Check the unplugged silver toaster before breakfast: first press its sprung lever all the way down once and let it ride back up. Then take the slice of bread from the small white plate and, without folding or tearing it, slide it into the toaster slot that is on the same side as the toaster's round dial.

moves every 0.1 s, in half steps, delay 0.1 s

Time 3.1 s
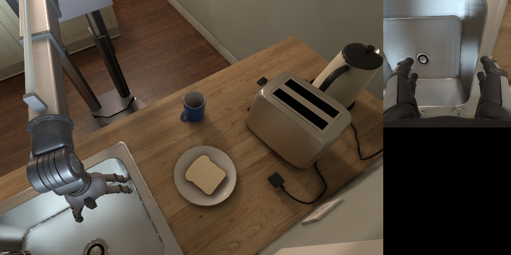C560 R436662291500600500585500553126t518426647i518574647m482574647r482426647e427600314

hold
R508500499496502497500t500506500i500494500m500494500r500506500
R523500497488506496500t500512500i500489500m500489500r500511500
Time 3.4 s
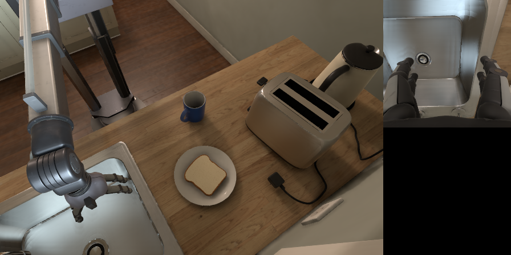C560 R437662291500600499585500553126t518427647i518572647m482572647r482428647e427600314

R541498498479510493500t500511500i500489500m500489500r500511500
R557494497472512488500t500509499i500490499m500490499r500511499
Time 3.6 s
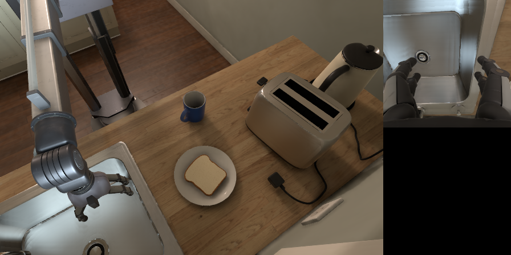C560 R441661290503600492587502550111t518437647i518564647m482564647r482436647e429600318

R563488497468514483500t500506500i500489500m500489500r500511500
R567484498468514481500t500505500i500489500m500489500r500511500
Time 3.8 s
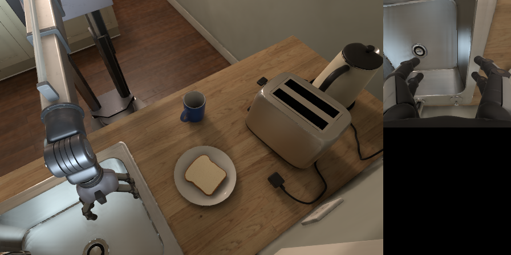C560 R448660289508598480589502545101t518441647i518558647m482558647r482443647e432600324

R567478500469514479500t500506500i500488500m500488500r500512500
R564474502471514479500t500507500i500489500m500489500r500511500
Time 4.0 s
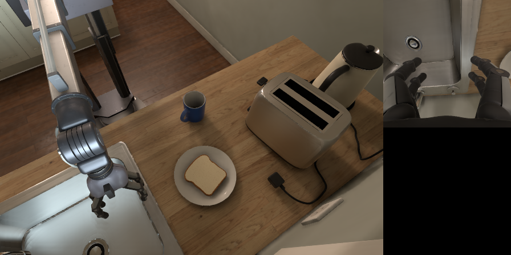C560 R455658289513594468592500540091t518444647i518551647m482551647r482449647e436600330

R568470508471514477500t500508500i500489500m500489500r500511500
R567466512474512474500t500508500i500488500m500488500r500512500
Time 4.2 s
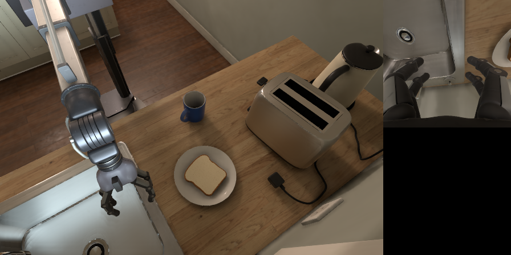C560 R463655289519589458594497535080t518449647i518544647m482544647r482456647e439600337

R566462516474510472500t500508500i500488500m500488500r500512500
R566458520474510472500t500509500i500489500m500489500r500510500
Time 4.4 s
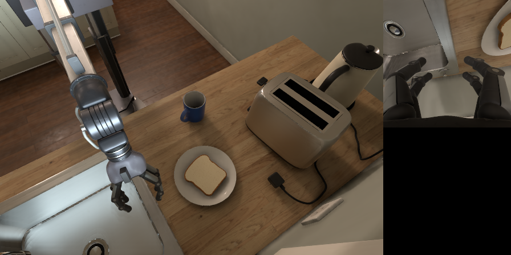C560 R470650291526582448594490532068t518454647i518537647m482537647r482463647e442600344

R566454528476510470500t500509500i500495500m500495500r500505500
R568452535479508468500t500510500i500496500m500496500r500504500
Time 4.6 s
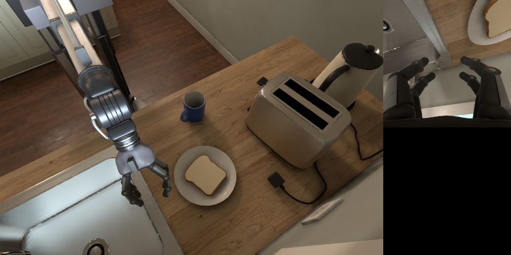C560 R478645293532574440594483529057t518460647i518532647m482532647r482468647e445600351

R566450542481508467500t500501499i500497499m500497499r500503499
R567450551483508463500t500512498i500480495m500480495r500520495
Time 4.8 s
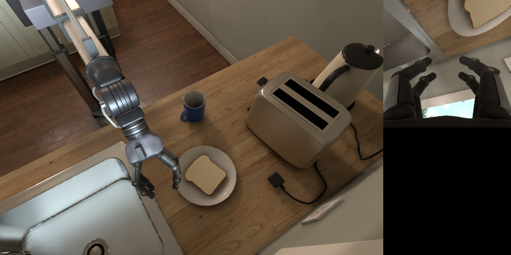C560 R485640297539565434592474528051t518464647i518531647m482531647r482469647e447600358

R570450561488506462500t500503500i500499500m500499500r500501500
R570452569492504462500t500504501r500497501
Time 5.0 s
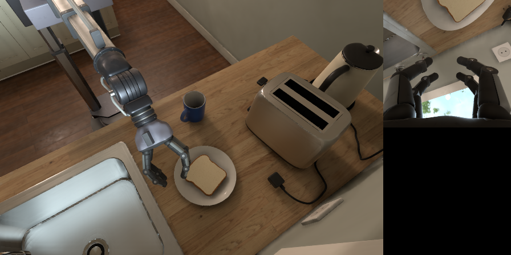C560 R493634304545556430588462527036t518470646i518521645m482521645r482479645e450600366

R567458575495504465500t500500501
R564466583501502466500i500505501m500505501
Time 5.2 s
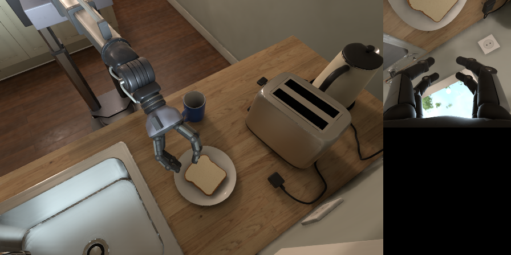C560 R501630312551548429583451526044t518469647i518528646m482528646r482472647e453600375

R563474589507502467500r500498500
R561480592511502469500
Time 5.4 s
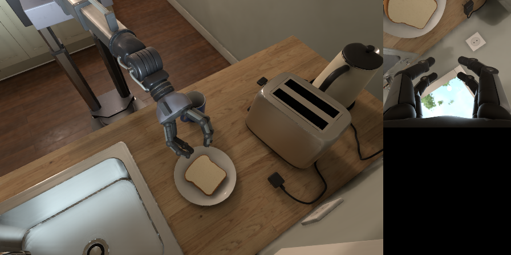C560 R508627321556543429577441525045t518469647i518530647m482530647r482470647e456600383

R556488596514502472500
R552494597518502474500
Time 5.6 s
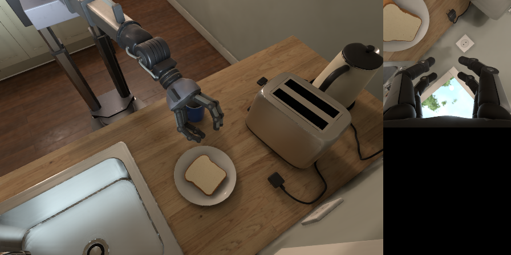C560 R515625334561540431568430519045t518469647i518530647m482530647r482470647e460600392

R549498601522502475500
R547502602522502477500
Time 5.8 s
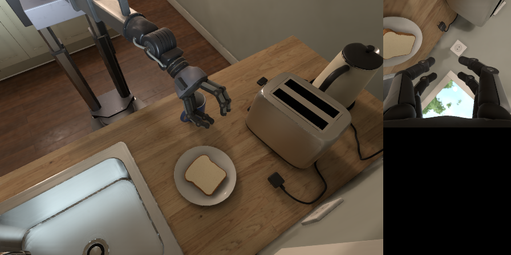C560 R519625343563540433563424514045t518469647i518530647m482530647r482470647e462600400

R543504604523502479500
R537508601525504482500
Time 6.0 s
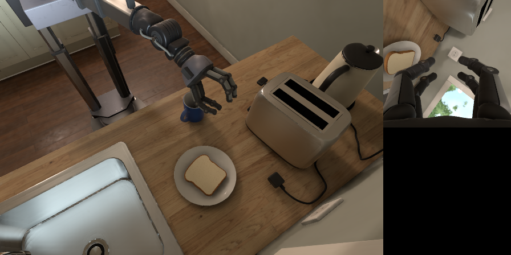C560 R524625354565541436557418507045t518469647i518530647m482530647r482470647e465600409

R535510604527504482500
R532512608529506482500
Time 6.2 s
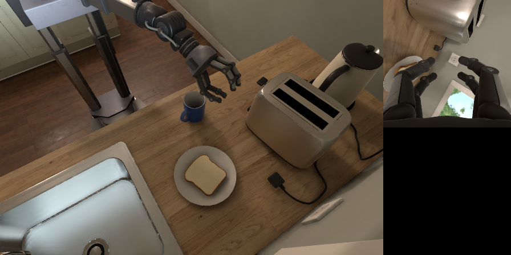C560 R528626365567542439552414497045t518469647i518530647m482530647r482470647e467600417

R528512609529506482500
R526512607529506484500
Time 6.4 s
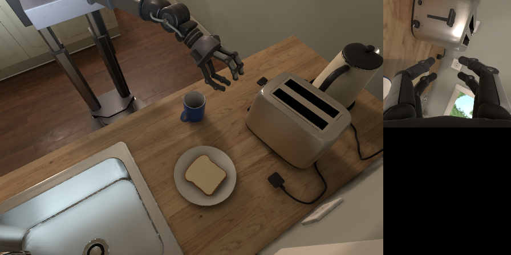C560 R531627377568544442546412486045t518469647i518530647m482530647r482470647e468600426

R520510592526506486500
R513508573520504489500
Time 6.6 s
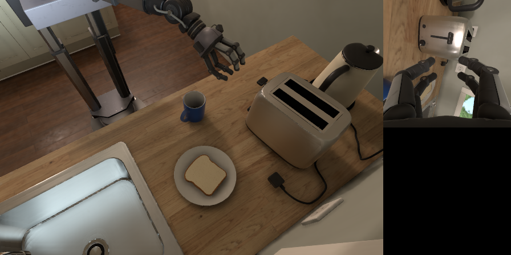C560 R534629388569546444540412477045t518469647i518530647m482530647r482470647e470600434

R507506546513502494500
hold
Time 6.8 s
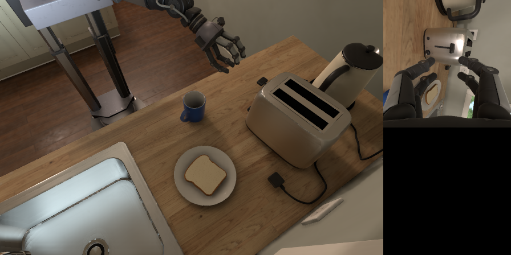C560 R535629393570547446538412472045t518469647i518530647m482530647r482470647e470600438

hold
hold
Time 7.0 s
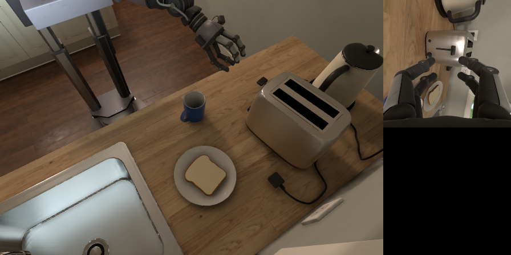C560 R535629394570547446538412471045t518469647i518530647m482530647r482470647e470600438

R502500498
R511504492502502502500
R523508483504504503500
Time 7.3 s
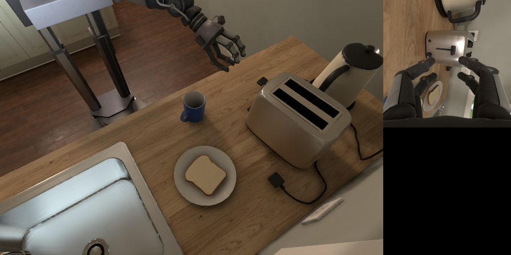C560 R535629393570548446538412471045t518469647i518530647m482530647r482470647e471600437

R536512473505506505500
R546516466505508507500
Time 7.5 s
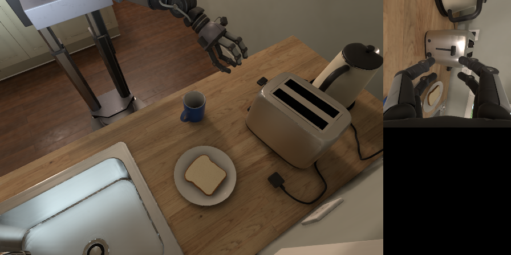C560 R538631391568549446538413469045t518469647i518530647m482530647r482470647e476600435

R552520461507510509500
R548520461507508509500
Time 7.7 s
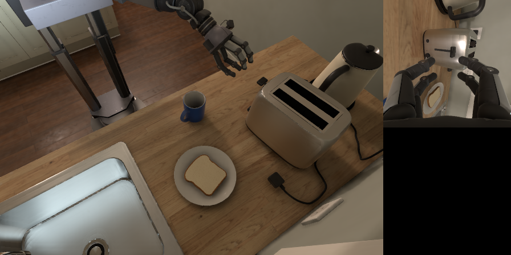C560 R543632387565553445540415466045t518469647i518530647m482530647r482470647e483600432

R538518465507504509500
R524514475505502507500
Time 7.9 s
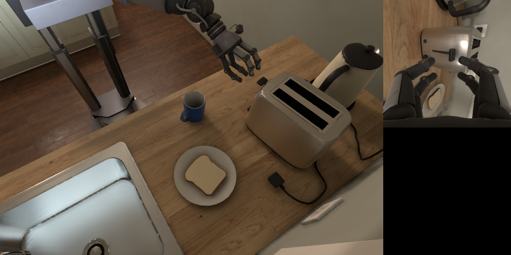C560 R548635383561556445542417462045t518469647i518530647m482530647r482470647e489600428

R512506488
R505502497
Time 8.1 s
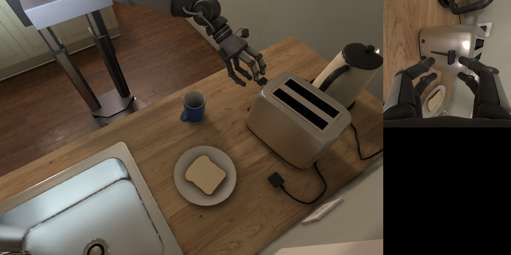C560 R550636381560558445543419461045t518469647i518530647m482530647r482470647e492600426

hold
hold
R500504500
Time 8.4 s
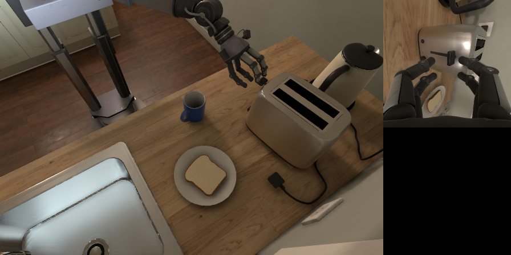C560 R551636381560559445543419461045t518469647i518530647m482530647r482470647e492600426

R500514500e498514500
R500530500e498530498
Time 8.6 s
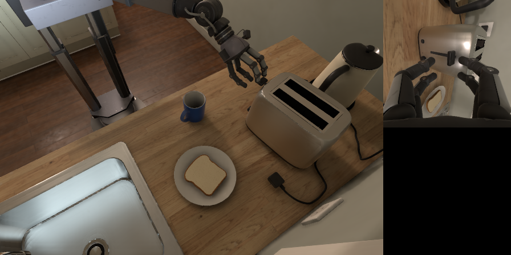C560 R550637381560558445543419461045t518469647i518530647m482530647r482470647e492601426

R500544500e500540498
R500554500e503544496
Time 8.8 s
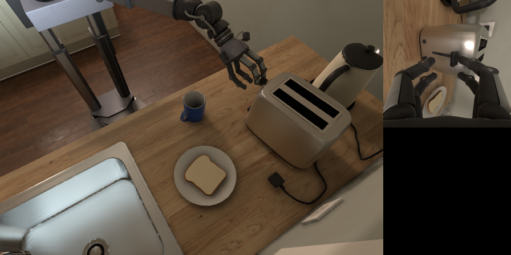C560 R550641381560558445543419461046t518469647i518531647m482530647r482470647e492606426

R500560498e505544495
R503560496i500495500e505544495
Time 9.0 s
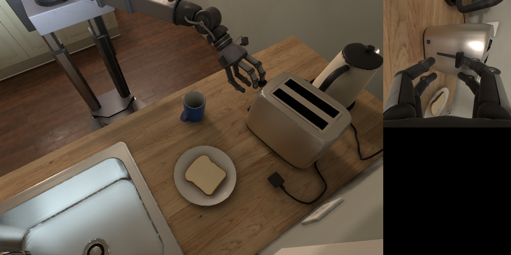C560 R550646381560559446544419461050t518469647i518535647m482530647r482470647e492611426

R503556496e503544496
R503556496i500492500e505544497
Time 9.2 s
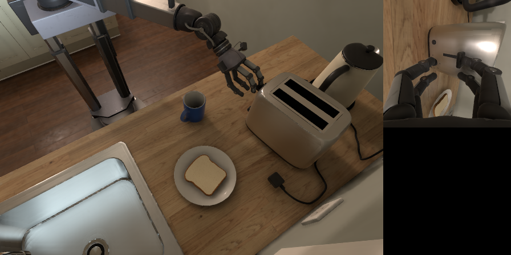C560 R550652381560559446544419461052t518469647i518537647m482530647r482470647e491616426

R505556497i500489500e505544497
R505554497i500487500e505544497
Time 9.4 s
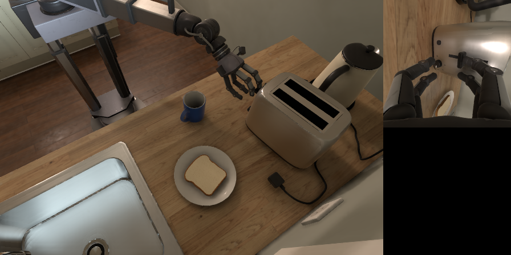C560 R550655381560559446543419461053t518469647i518538647m482530647r482470647e491621426

R505546495i500485499e504544499
R505530495i500484499e505526497
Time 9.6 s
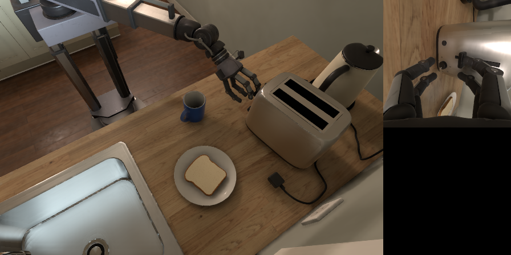C560 R550660381561558445543418461052t518469647i518537647m482530647r482470647e491626426

Ri500484499
Ri500481499
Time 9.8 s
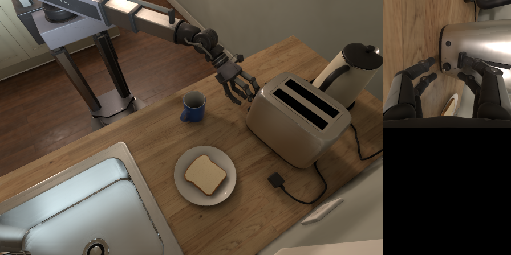C560 R550661381561557445542418462054t518469647i518539647m482530647r482470647e491627426

Ri500479498
Ri500478498
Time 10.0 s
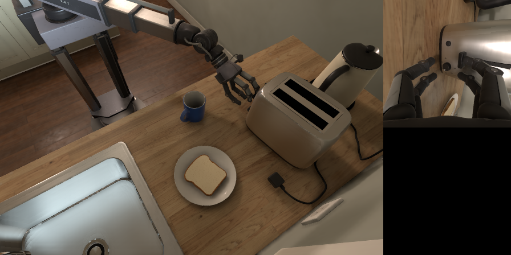C560 R550661381561557445542418462052t518469647i518538647m482530647r482470647e491627426

Ri500477497
R503506496i500476497
R503496496i500475497e507484495
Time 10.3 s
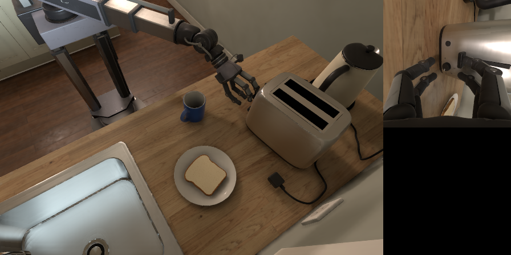C560 R550661381561557445542418462052t518469647i518537647m482530647r482470647e491626426

R503480496i500474496e507470497
R503462496e504460499
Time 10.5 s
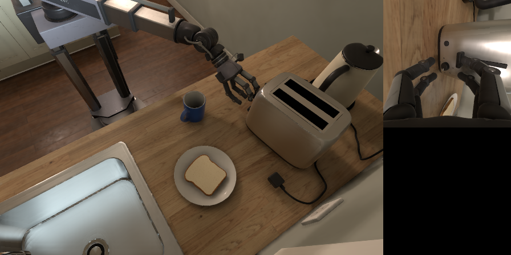C560 R550659381561557445542418461045t518469647i518531647m482530647r482470647e491624426

R500448500i500479495e500454502
R498450502i500481495e498454502
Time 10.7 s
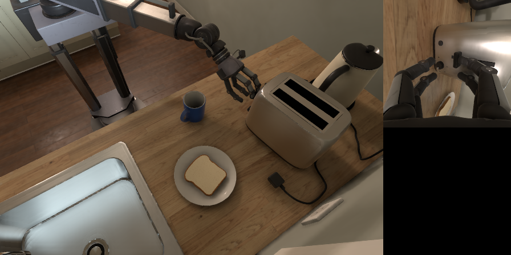C560 R551653380561556444541417462045t518469647i518530647m482530647r482470647e491618426

R500456500e500456500
R500454500i500481494e500456500
